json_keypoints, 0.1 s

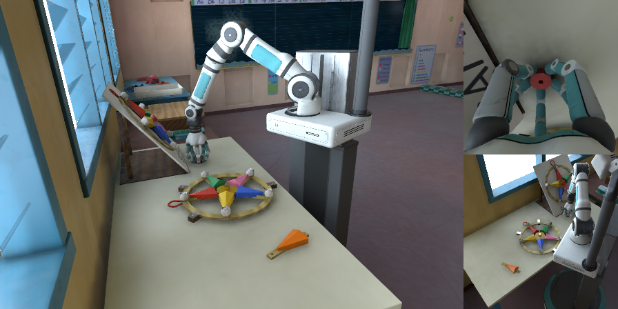R 301 -456 16, 0 0 -100, -7 100 0, 35, tips 0 -24 147, 24 -8 147, 15 21 147, -15 21 147, -25 -8 147. Base. Camera 1074 771 610, -58 -72 -37, -76 64 -5
{"arm": {"points": [301.9, -456.7, 136.3, 303.2, -483.7, 16.2, 299.6, -428.8, 16.4], "thumb": [0.0, -24.4, 146.7], "index": [24.3, -7.7, 147.0], "middle": [15.0, 20.9, 146.8], "ring": [-15.5, 21.4, 147.0], "little": [-25.2, -8.1, 146.6]}, "base": [0.0, 0.0, 0.000]}

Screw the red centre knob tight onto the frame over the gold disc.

{"arm": {"points": [301.9, -456.5, 136.4, 302.7, -475.5, 16.3, 300.1, -436.7, 16.4], "thumb": [0.0, -24.0, 145.8], "index": [23.6, -7.9, 146.9], "middle": [12.8, 18.0, 146.7], "ring": [-15.6, 20.5, 146.9], "little": [-19.7, -6.9, 146.7]}, "base": [0.0, 0.1, 0.000]}
